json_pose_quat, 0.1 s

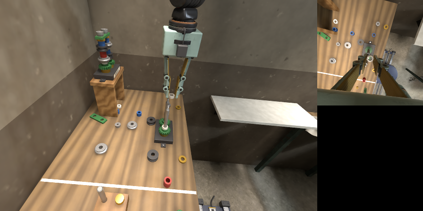R 725 160 240, -1 0 -100, -41 -91 0, 26. Base. Camera 301 462 566, 68 -39 -62, -44 -89 8
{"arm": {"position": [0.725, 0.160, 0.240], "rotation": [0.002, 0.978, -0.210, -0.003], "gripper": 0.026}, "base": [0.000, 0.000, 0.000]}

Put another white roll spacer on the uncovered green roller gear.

{"arm": {"position": [0.734, 0.166, 0.238], "rotation": [0.001, 0.970, -0.244, 0.001], "gripper": 0.014}}
